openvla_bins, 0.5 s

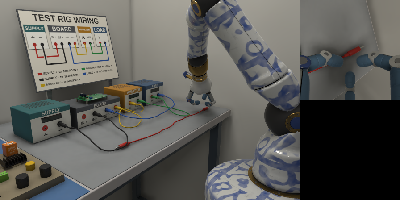R 232 11 1095, 24 68 69, 96 -26 -8, 26, tips 0 -21 132, 18 10 133, -18 11 133. Base. Camera 323, 0 -97 -25

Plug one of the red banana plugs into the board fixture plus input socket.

129 130 130 128 136 129 47 128 128 128 128 128 128 128 128 128 128 128 128
